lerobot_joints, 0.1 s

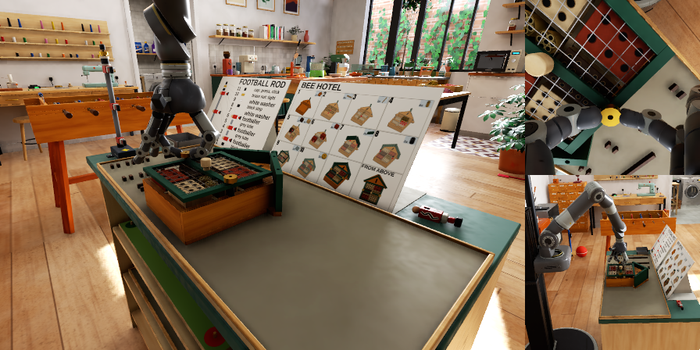R joints 1 44 36 109 -52 46 -75, 515 240 109, 0 -1 -100, -54 84 -1, 19, tips 0 -24 157, 30 105 172, 0 18 159, -30 101 173. Torso joints 768. Camera 186 -328 309, 67 65 -36, 69 -72 0
{"j1.pos": 0.6, "j2.pos": 43.9, "j3.pos": 35.6, "j4.pos": 109.5, "j5.pos": -52.1, "j6.pos": 46.2, "j7.pos": -74.9, "grip.pos": 12, "thumb_x.pos": 0.0, "thumb_y.pos": -24.4, "thumb_z.pos": 157.5, "index_x.pos": 30.3, "index_y.pos": 105.4, "index_z.pos": 171.9, "middle_x.pos": 0.0, "middle_y.pos": 17.6, "middle_z.pos": 159.2, "ring_x.pos": -30.3, "ring_y.pos": 100.9, "ring_z.pos": 173.1, "t1.pos": 767.6}

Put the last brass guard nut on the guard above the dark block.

{"j1.pos": -3.5, "j2.pos": 42.3, "j3.pos": 30.5, "j4.pos": 109.0, "j5.pos": -46.0, "j6.pos": 44.5, "j7.pos": -52.1, "grip.pos": 2, "thumb_x.pos": 0.0, "thumb_y.pos": -14.4, "thumb_z.pos": 153.5, "index_x.pos": 30.3, "index_y.pos": 109.4, "index_z.pos": 169.9, "middle_x.pos": 0.0, "middle_y.pos": 3.5, "middle_z.pos": 151.4, "ring_x.pos": -30.3, "ring_y.pos": 96.9, "ring_z.pos": 175.1, "t1.pos": 767.2}
